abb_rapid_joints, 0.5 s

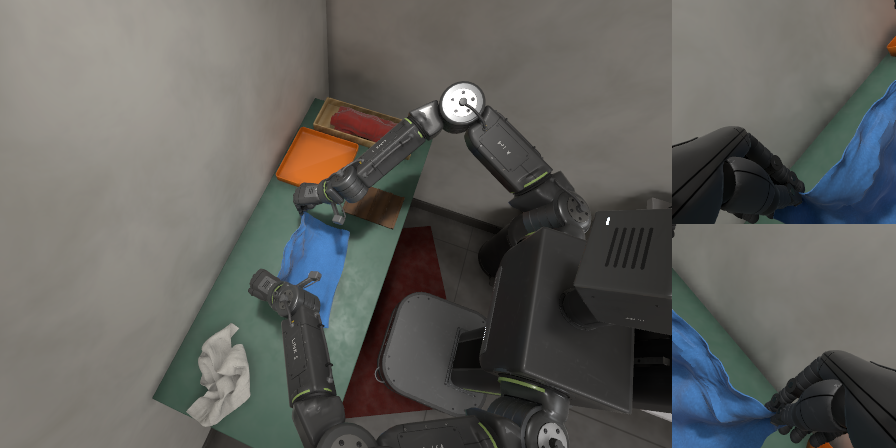R joints 108 33 -125 95 52 -39 76, 621 -128 933, 17 4 -98, 96 21 17, 0, tips 12 42 104, 22 43 106, 2 39 105, -11 38 102, -24 40 91. L joints 108 31 -126 95 52 -38 79, 621 97 933, 17 -3 -98, -96 21 -18, 0, tips 14 -37 105, 21 -40 105, 7 -41 107, -11 -39 102, -23 -40 92. Torso joints 675. Base. Camera 383 213 1783, 15 -36 -92, -93 -36 -1
T_ROB_R: MoveAbsJ [107.6,32.5,-124.8,95.2,52.4,-39.3,76.4], vmax, fine, tool0;
T_ROB_R: g_MoveTo 0.0;
T_ROB_R: Set_thumb [12.4,41.6,104.0];
T_ROB_R: Set_index [21.9,43.1,105.8];
T_ROB_R: Set_middle [2.0,38.7,105.3];
T_ROB_R: Set_ring [-10.6,38.0,102.2];
T_ROB_R: Set_little [-23.6,39.6,91.3];
T_ROB_L: MoveAbsJ [107.8,31.4,-125.7,94.9,51.5,-38.0,79.0], vmax, fine, tool0;
T_ROB_L: g_MoveTo 0.0;
T_ROB_L: Set_thumb [14.5,-36.9,105.0];
T_ROB_L: Set_index [21.4,-40.0,104.9];
T_ROB_L: Set_middle [7.0,-41.0,107.3];
T_ROB_L: Set_ring [-10.9,-38.6,102.5];
T_ROB_L: Set_little [-23.4,-39.7,91.9];
Set_torso [675.3];
Set_base [0.0,0.0,0.0];

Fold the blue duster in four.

T_ROB_R: MoveAbsJ [106.3,37.4,-123.8,104.0,43.3,-42.1,81.7], vmax, fine, tool0;
T_ROB_R: Set_thumb [15.8,62.6,94.2];
T_ROB_R: Set_index [16.1,29.8,100.0];
T_ROB_R: Set_middle [3.8,32.1,101.6];
T_ROB_R: Set_little [-23.5,39.5,91.3];
T_ROB_L: MoveAbsJ [106.5,36.8,-124.2,107.8,40.0,-45.8,88.7], vmax, fine, tool0;
T_ROB_L: Set_thumb [15.3,-59.5,94.8];
T_ROB_L: Set_index [16.4,-30.0,100.7];
T_ROB_L: Set_middle [4.5,-32.1,102.3];
T_ROB_L: Set_ring [-10.9,-39.0,102.1];
T_ROB_L: Set_little [-23.2,-40.6,91.7];
Set_base [0.1,-0.1,0.0];
